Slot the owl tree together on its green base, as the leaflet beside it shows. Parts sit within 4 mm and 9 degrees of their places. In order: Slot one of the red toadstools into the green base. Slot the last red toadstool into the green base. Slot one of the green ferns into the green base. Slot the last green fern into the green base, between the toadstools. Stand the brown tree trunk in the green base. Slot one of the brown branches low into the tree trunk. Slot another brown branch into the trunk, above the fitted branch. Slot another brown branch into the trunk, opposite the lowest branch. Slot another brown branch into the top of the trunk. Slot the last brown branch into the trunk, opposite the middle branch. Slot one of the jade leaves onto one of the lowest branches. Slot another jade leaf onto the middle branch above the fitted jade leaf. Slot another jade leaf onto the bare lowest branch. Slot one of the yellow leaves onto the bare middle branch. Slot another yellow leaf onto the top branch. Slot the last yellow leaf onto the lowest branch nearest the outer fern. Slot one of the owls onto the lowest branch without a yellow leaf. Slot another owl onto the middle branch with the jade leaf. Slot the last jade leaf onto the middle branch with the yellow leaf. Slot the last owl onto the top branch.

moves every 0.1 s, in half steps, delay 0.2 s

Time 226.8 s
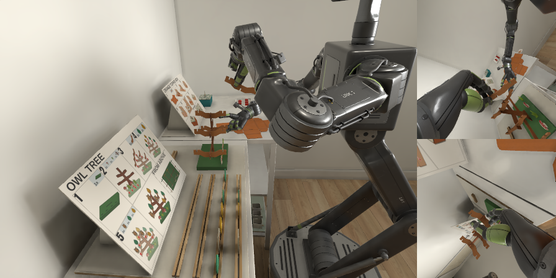C526 R516606521449448431455584470040t569573599i527629611m506627622r488578620l474555597e624590573 L522548461470588537466527410000t514461624i524448625m505448625r490457556l478458551e540543356

Rt494512489i501505495m499507493l496524490
Rt496499503i501497502m500484511r500501498l499506496
Rt494490512i502486511m500428516r502456518l501485509
Rt485483518i503481514m501394483r506408500l510443508
Rt477480515i502478513m501413446r507404457l517422478
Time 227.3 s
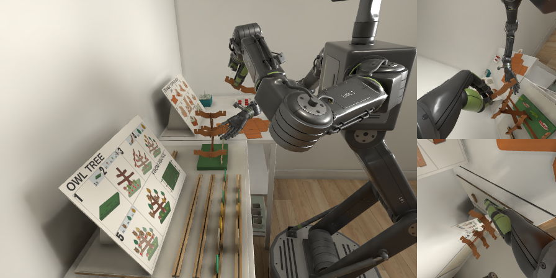C526 R516606521449448431455584470016t557599580i527633608m504626621r483631609l460614594e624590573 L522548461470588537466527410000t514461624i524448625m505448625r490457556l478458551e540543356

Rt480485510i501486506m501459444r505441439l514439457
Rt487493503i500494502r502485454l509476455
Rt496498500i500497500l504498480
Rt500498500i500500499m500501495r500501496l502501495
Rt500498500l501500497 L495504507499498499500
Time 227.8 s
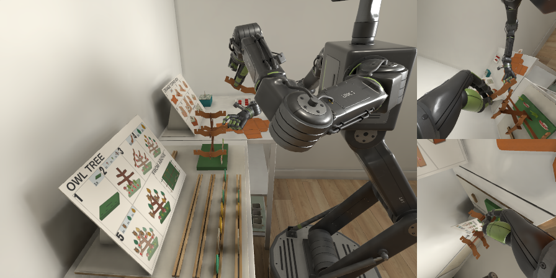C526 R516606521449448431455584470000t533580595i529610622m505539568r490537560l477537558e624590573 L522548461470588537466527410000t514461624i524448625m505448625r490457556l478458551e540543356

Rt500498500i500501500l500500498 L485518522496496493500
R501498499t500499500r500500499l500500498 L469534540492494488500
Rm500500499l500500499 L454546556488490484500e465500559
R501498499 L448554567485488481500e462496573
Rt499500500 L445556570485488481500
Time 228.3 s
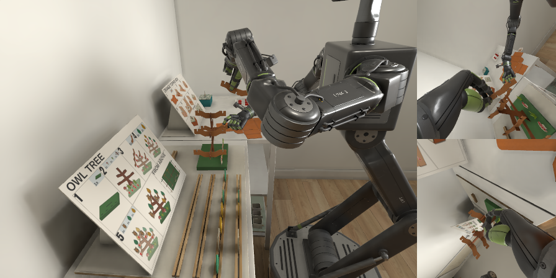C526 R516606521449448431455584470000t533578595i529610622m505540564r490538559l478537555e624590573 L516555469476592531473524407000t514461624i524448625m505448625r490457556l478458551e535544365

L445558570487488480500
L446556569487488480500
L445560567485488481500
L445558567487488482500
R500498497 L452558557489490485500
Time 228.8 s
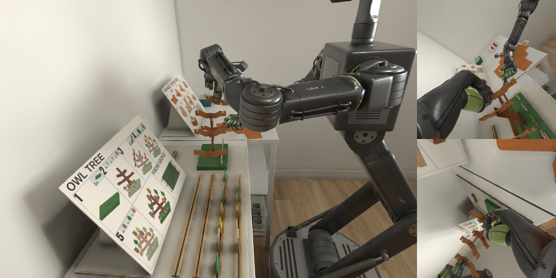C526 R516606521449448431455584470000t532578595i529610622m506540564r490538558l478537555e625590574 L501571487493598516487515402000t514461624i524448625m505448625r490457556l478458551e527546390

R498500491 L469556540492494488500
R493502487 L484550521495496494500
R492504483500502500500 L494536505499498499500
R489504483 L499520499e503506500
R488504481 L500510497
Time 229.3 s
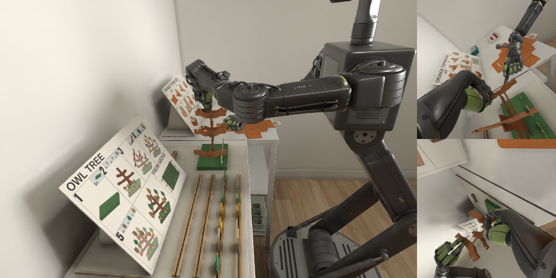C526 R514607520449448432455584470000t532578595i529610622m506540564r490538558l478537555e623592573 L493585497502600509493509401000t514461624i524448625m505448625r490457556l478458551e526550406

R487506482 L500506497
R489504483
R491500484
R492498486 L503496497
R492498488
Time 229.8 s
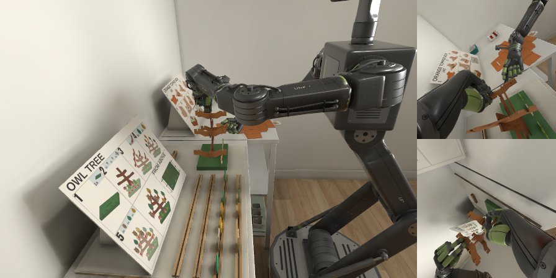C526 R511609515448448432454584471000t532578595i529610622m506540564r490538558l478537555e620594570 L492587497501600509493509401000t514461624i524448625m505448625r490457556l478458551e526550406

R495496491
R497498494
hold
hold
R503496497
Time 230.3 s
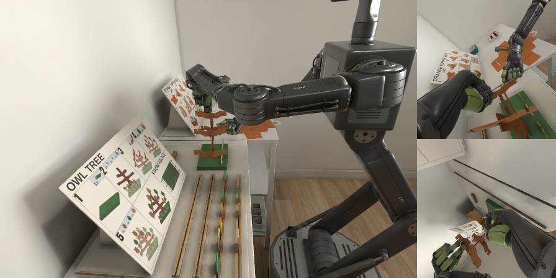C526 R509609514448448432455584471000t532578595i529610622m506540564r490538558l478537555e618594570 L493587497501600509493509401000t514461624i524448625m505448625r490457556l478458551e526550405

hold
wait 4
L503498494
hold
hold
hold
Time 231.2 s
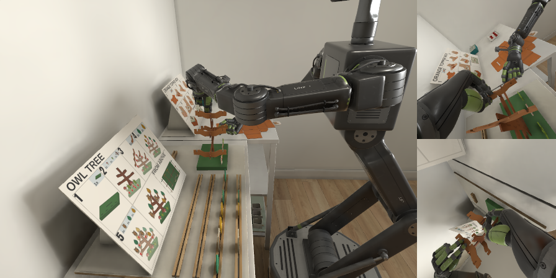C526 R509609514448448432455584471000t532578595i529610622m506540564r490538558l478537555e618594570 L493587497501600509493509401000t514461624i524448625m505448625r490457556l478458551e526550405

R500496497 L502500496
R500492497501498499500 L502502496501502499500
L502504496
R503494497 L503502497
R503496497
hold
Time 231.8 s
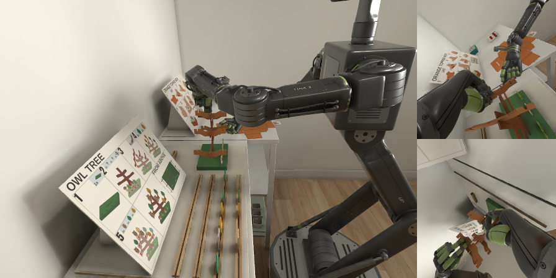C526 R509608514449449431455585471000t532578595i529610622m506540564r490538558l478537555e617593570 L493588496502600510492510401000t514461624i524448625m505448625r490457556l478458551e526551405

R501496499
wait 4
L501500499
L503502500
L503504500
L501504499
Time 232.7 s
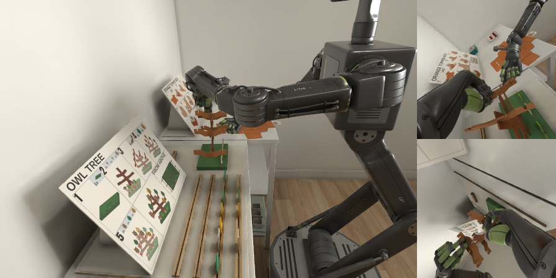C526 R509607514449449431455585471000t532578595i529610622m506540564r490538558l478537555e617593571 L493589497502600510492510401000t514461624i524448625m505448625r490457556l478458551e526552405

L502506496500500503500
L503506497500500506500
L504506496501500507500
L506506497501500507500
R501496499 L503508497
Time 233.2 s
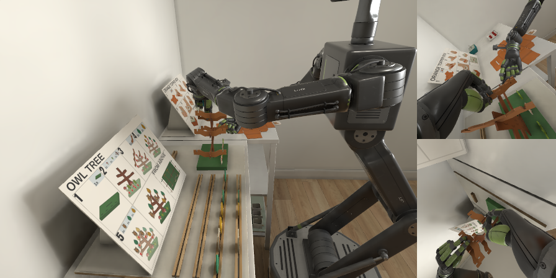C526 R509608514448449431455585471000t532578595i529610622m506540564r490538558l478537555e617593571 L493590497499600510492510401000t514461624i524448625m505448625r490457556l478458551e526553404

L501508499
R501494499 L500510497
Ri500500499 L503508497
L503508497
Ri500499500 L503508497500500503500
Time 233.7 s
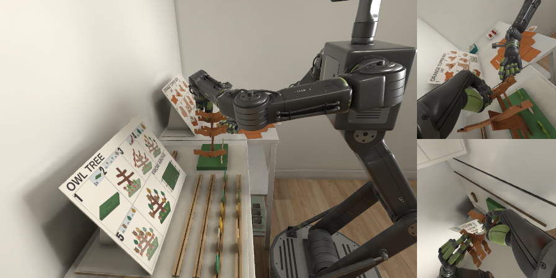C526 R509607514448449431455585471000t532578595i529611621m506540564r490538558l478537555e618593571 L493593497497599510492510401000t514460624i523448625m505448625r490457556l478458551e526554404

R501496499 L501504499
Ri500498501 L502502496
L502502496500500500500
R503500497 L500500497500500497500
R503504497i500497501 L499500499498500491500
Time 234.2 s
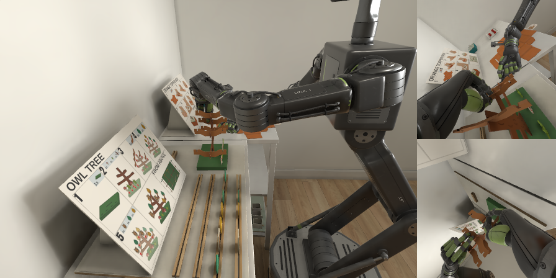C526 R509607514448449431455585471000t532578595i529611621m506540564r490538558l478537555e618593571 L493594497496599510492510401000t514460624i524448625m505448625r490457556l478458551e526555403

R503506500 L500498497499500490500
R504506502 L501496499
R504504502i500501500
L503496497
hold
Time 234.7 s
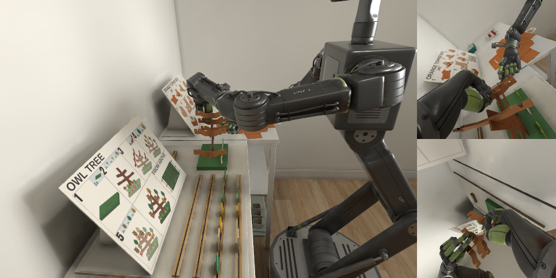C526 R510609514449449431455585471000t532578595i529609622m506540564r490538558l478537555e618593570 L493594497501600509493509401000t514460624i524448625m505448625r490457556l478458551e527555405

R503498497
hold
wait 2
R514494512 L500496497500502500500t501490497i499506498m500505498
R527490529 Lt499500500i500501500m500501500
R536482545503496503500 Lt500502500i500498500m500498500
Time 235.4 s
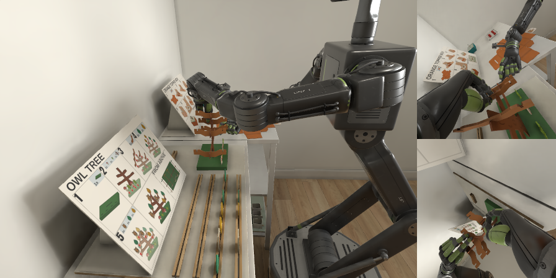C526 R510609515449449431455585471000t532578595i529610621m506540564r490538558l478537555e619593571 L493594497501600509492509401000t514460624i524448625m505448625r490457556l478458551e527555405

R535478550504492507500 L504498499500498500500t500504500i500496500m500496500
R513482537509486513500 L503498497t500507499i500489500m500490499r500501502l500501501
R488494522513478520500 L502494496t501508500i500491500r500504504l500500503
R473498512516474523500 L494482497t501504500m501494500r500501505l500501504
R471500510516474523500 L487466498r500501503l501503504
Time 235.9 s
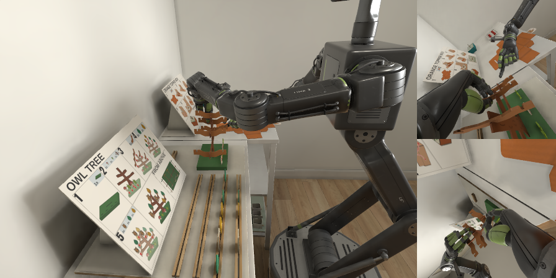C526 R516605526458449425452583471000t532578595i529610621m506540564r490538558l478537555e621590574 L493594497501600509493509401010t514466624i524441625m505441625r490457556l478459552e527554405

R474498510516476523500 L486446499r500500506l501502505
R476498509516476520500 L486430497500498500500
R476498509516476520500 L495424486499490501500r500501505e498452489
R474498507515476522500 L505430471497478503500r500500502l500500502
R476498506515476522500 L512452457497470503500
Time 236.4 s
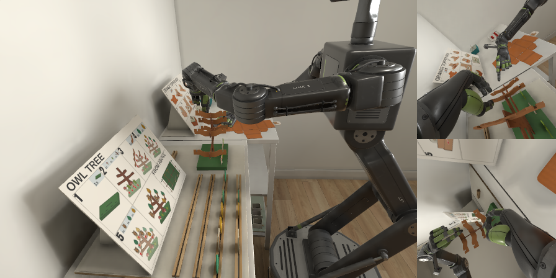C526 R510606529488456411442576470000t532578595i529610621m506540564r490538558l478537555e603591569 L489582497502600509494509401017t515469624i524437625m506437625r490460564l479461558e526546406

R477496505516476520500 L516478450499466501500
R476498506516476520500 L518492448499464501500
R476498503515478519500 L516496450497464503500
R481500485512482516500 L516498453499464501500
R484506468508488512500 L517498454499466501500
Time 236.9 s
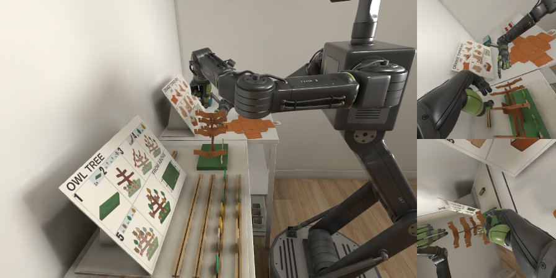C526 R503607531516468406435568466000t532578595i529610621m506540564r490538558l478537555e579584560 L492573485497600506523507403017t515469624i524437625m506437625r490460566l478461560e527540389

R490508463504494507500 L519500453497466503500
R496506469 L519504450497464503500
R499502482 L518508451499462501500e513486461
R502498493 L518516451499462501500
L516526450496464501500
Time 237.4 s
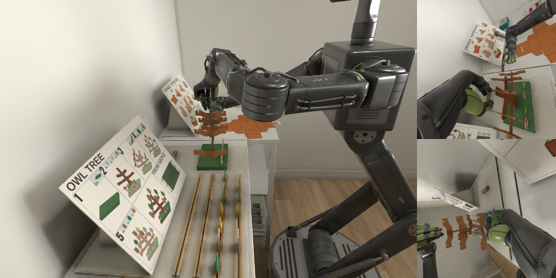C526 R500609525526475407433565464000t532578595i529610621m506540564r490538558l478537555e573582554 L496574472493600503553506416017t515469624i524437625m506437625r490460566l478461560e530536376

L516536450496464501500
L518544451497464503500
L518550451497464503500
L516554450499462501500
L516556450499462501500
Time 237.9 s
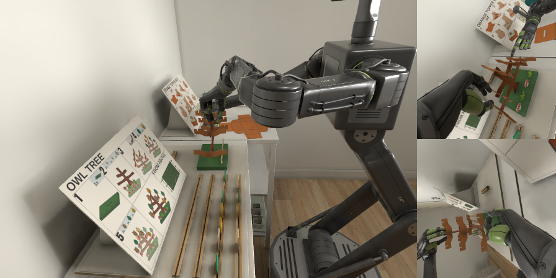C526 R500609524526475407433565464000t532578595i529610621m506540564r490538558l478537555e573582554 L501584459492600498578505438017t515469624i524437625m506437625r490460566l478461560e533539368

L518558451496464501500e505522490
L516556453496464501500
L516554453497464503500
L516554455497466503500
L513552461499472501500
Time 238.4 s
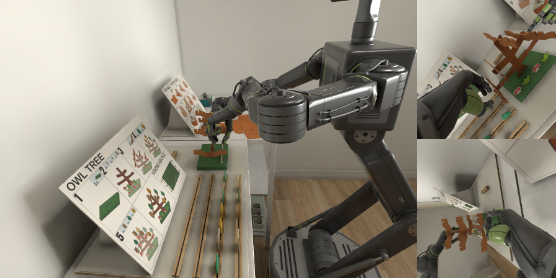C526 R500609524525475407433565464000t532578595i529610621m506540564r490538558l478537555e573583554 L504600446492599492595505468017t515469624i524437625m506437625r490460566l478461560e535547365

L510548472499480501500
L506540483497488500500
L503532494
L501516499
L503504500
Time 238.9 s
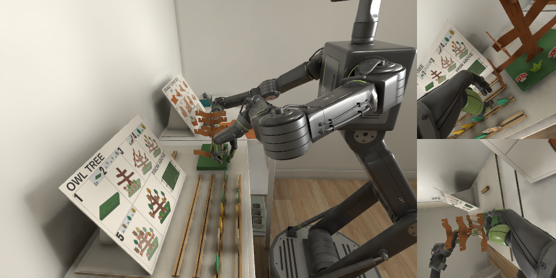C526 R500609524525475407433565464000t532578595i529610621m506540564r490538558l478537555e573583554 L507613438493599489599505488017t515469624i524437625m506437625r490460566l478461560e536554364

hold
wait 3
R506496497 L501498501e497494503
Le497494503
hold
hold
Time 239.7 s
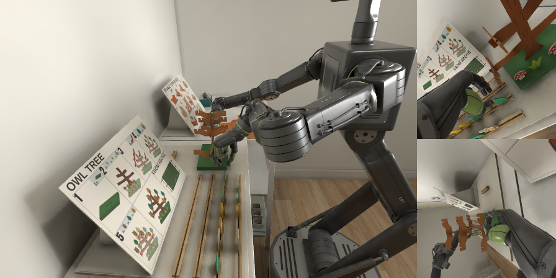C526 R500609524526475407433565464000t532578595i529610621m506540564r490538558l478537555e574583555 L507614438493599489599505487017t515469624i524437625m506437625r490460566l478461560e536554365

L503516500t500502500i500498500m500498500
L504532502503498500500
L504540502
L503538500
L503532500
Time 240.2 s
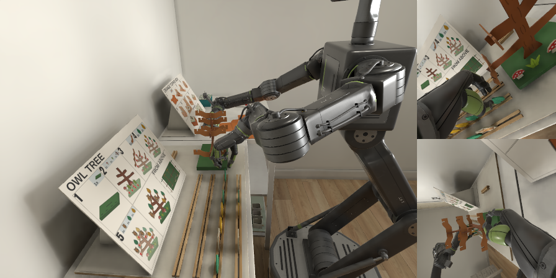C526 R500609524525475407433565464000t532578595i529610621m506540564r490538558l478537555e574583555 L507619439494599490599505488020t515471624i524436625m506436625r490460566l478461560e536557365

L503522500
L503510500
L501502499
hold
hold
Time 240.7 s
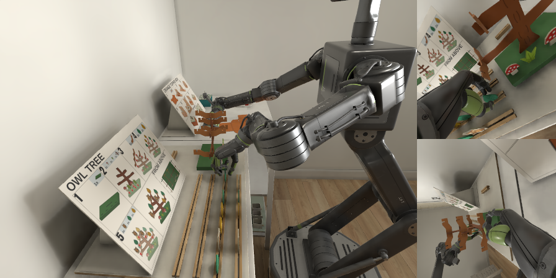C526 R500609524525475407433565464000t532578595i529610621m506540564r490538558l478537555e574583555 L507626439494599490599505488021t515471624i524435625m506435626r490460566l478461560e537560366

Lt500495500i500505500m500506500
hold
Li500505500
Lt500496500i500505500m500506500
Lt500496500i500505500m500506500
Lt500496500i500506500m500506500
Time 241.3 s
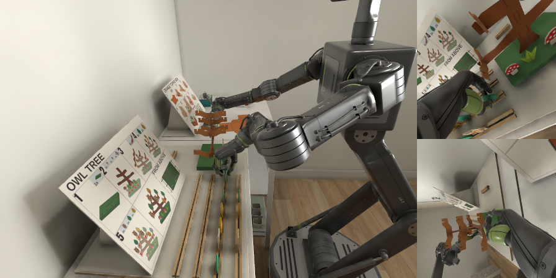C526 R500609524525475407433565464000t532578595i529610621m506540564r490538558l478537555e574583555 L507625439493599490599505488011t515466624i524440625m506441626r490460566l478461560e537560366

Lt500496500i500506500m500505500
Lt500496500i500505500
Lt500498499i499502499m500502499
Lt501493497i499503498m500504497r500500499l500500499
Lt502487495i498505497m499506496r500500497l501500497
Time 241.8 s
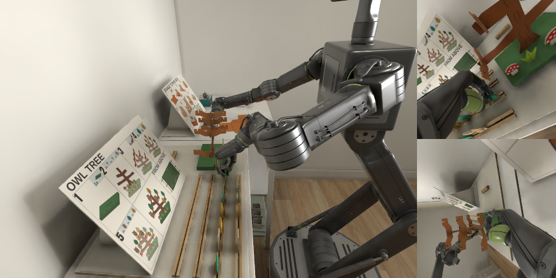C526 R500609524525475407433565464000t532578595i529610621m506540564r490538558l478537555e574583555 L507625439493599490599505488000t515463625i524447626m506448626r490460566l478461560e537560366

Lt502485495
Li499506498m499506497r500500497
Lt501487496i499506498r500500497l501500497
L503496500m500507497
L501486499r500500497e496486501
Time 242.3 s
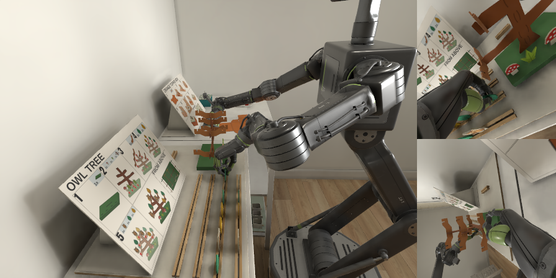C526 R500609524525475407433565464000t532578595i529610621m506540564r490538558l478537555e574583555 L507625439493599490599505488000t515461624i524447625m506448625r490460563l479461557e537560366

L501474499r500500497l500500498
L501466499
L503464500
L503470500m499507496r499499498l500499498
L501478499
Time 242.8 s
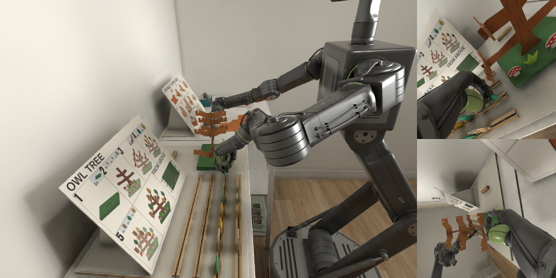C526 R500609524525475407433565464000t532578595i529610621m506540564r490538558l478537555e574583555 L507620439493599490599505488000t515461624i524448625m507448626r491460559l479461553e536557365

L501488499
hold
Lr500498499l500499499
hold
L503494500
R503498494 L501474501
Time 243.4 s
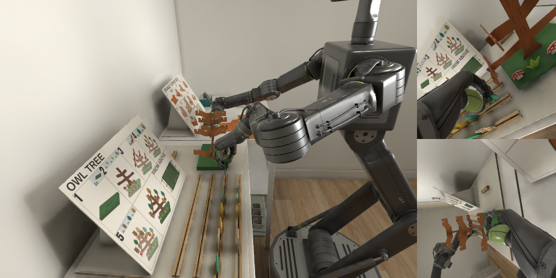C526 R500609524525475407433565464000t532578595i529610621m506540564r490538558l478537555e574583555 L507617439493599490599505488000t515461624i524448625m507448625r490458556l478459551e536555365

R500500489 L500452506
R499502484 L496434517e487462518
R498502480 L493422531497500500500e479458530
R498502480 L490418539e477458540
R499500482 L490420542
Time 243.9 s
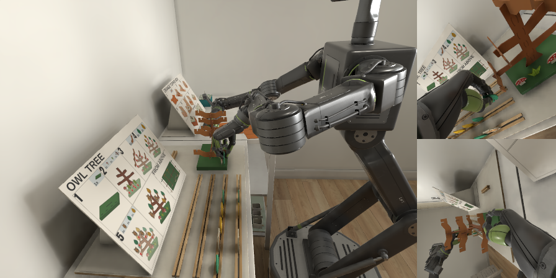C526 R500610521525475407433565464000t532578595i529610621m506540564r490538558l478537555e574584554 L506603443493599489599505488000t515461624i524448625m507448625r490458556l478459551e533548368

R501498483 L490416542
R502496485 L490412545
R502496487 L488414552497500500500
R500496492 L485420557e486450565
L482428566e488456573
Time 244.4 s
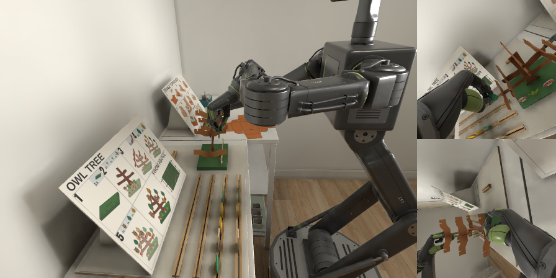C526 R499610517526475407433565464000t532578595i529610621m506540564r490538558l478537555e575585553 L503581455494599488599505488000t515461624i524448625m507448625r490458556l478459551e528538381

L481436574499500501500e491466579
L478452583e495474589
L478470588499500501500e500478595
L476486592
L475500594499500501500
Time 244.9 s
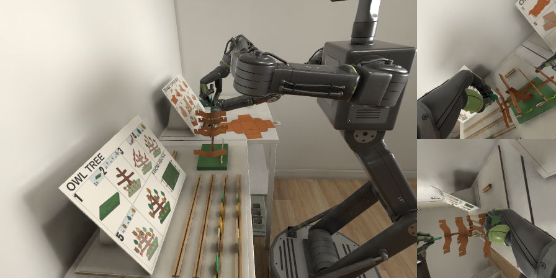C526 R499610517525475407433565464000t532578595i529610621m506540564r490538558l478537555e574585553 L496567476494599486599504488000t515461624i524448625m507448625r490458556l478459551e527528403

L475518591
L477532587
L480550576500500500500
L483566564
L485576555
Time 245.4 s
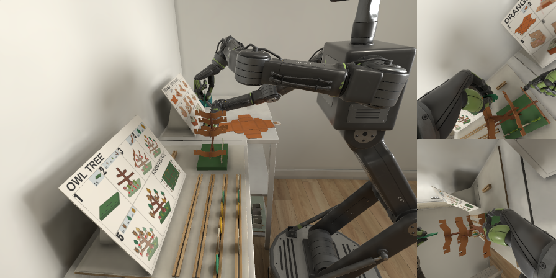C526 R499610517525475407433565464000t532578595i529610621m506540564r490538558l478537555e574585553 L490573501495599484599503488000t515461624i524448625m507448625r490458556l478459551e531531429

L487576545
L490570531e521534543
L495560518e514528530
L498542507e509524519
L501526501e507520507
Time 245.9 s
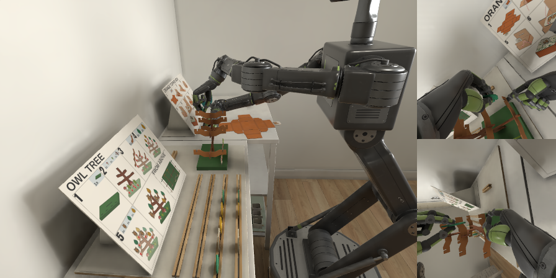C526 R499610517525475407433565464000t532578595i529610621m506540564r490538558l478537555e575585553 L486592512495599484599503488000t515461624i524448625m507448625r490458556l478459551e536541442

L503514497
L502506496
R504498496 L502504496
hold
hold
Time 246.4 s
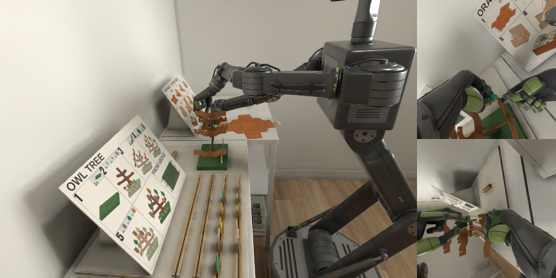C526 R499610517526475407433565464000t532578595i529610621m506540564r490538558l478537555e574585553 L486597513494599485599504488000t515461624i524448625m507448625r490458556l478459551e537544443

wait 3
R502496496 L503496494t502487495i498505498l500499500
hold
hold
L502498496
hold
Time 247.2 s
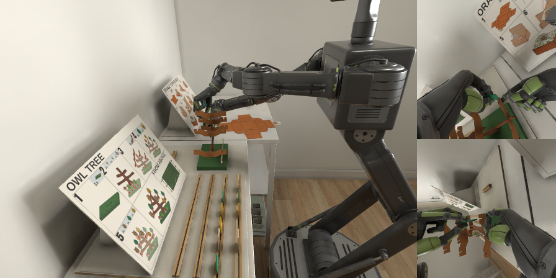C526 R499610517525475407433565464000t532578595i529610621m506540564r490538558l478537555e574585553 L486597512494599485599504488000t515461624i523447625m507448625r490457556l478458551e537544443

hold
R503494497500498500500 L502502496503502500500
R504490496 L502504493504504499500
L502506493504504499500
L500504494
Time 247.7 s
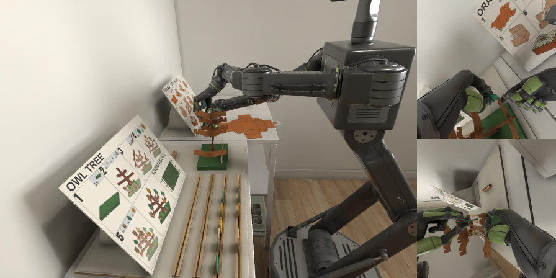C526 R499609517526474407433565463000t532578595i529610621m506540564r490538558l478537555e574585553 L486597512495599486599504487000t515461624i523447625m507448625r490457556l478458551e536545441

hold
hold
hold
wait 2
L503498497501502501500
L504498499503506500500
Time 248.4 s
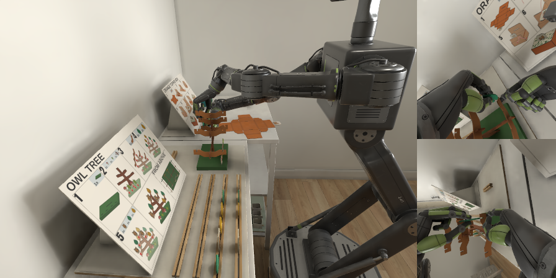C526 R499609517526474407433565463000t532578595i529610621m506540564r490538558l478537555e574585553 L486598512495599487599504486000t515461624i523447625m507448625r490457556l478458551e535545440

L503498497503506500500
L502500496
L500502497
L501502499
L504502499
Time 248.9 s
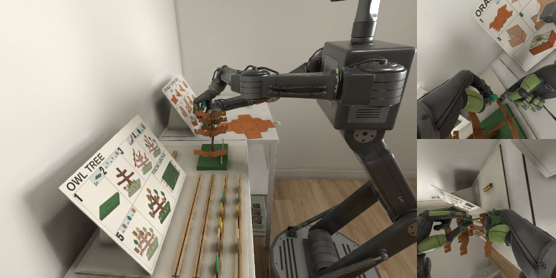C526 R499609517526474407433565463000t532578595i529610621m506540564r490538558l478537555e574585553 L486599512494599489598504483000t515461624i523447625m507448625r490457556l478458551e534546438

R503496497 L503506497
L502508496t500487495m499506497
R503494497 L502508496
L503508497
R503492497500500500500 L503508497
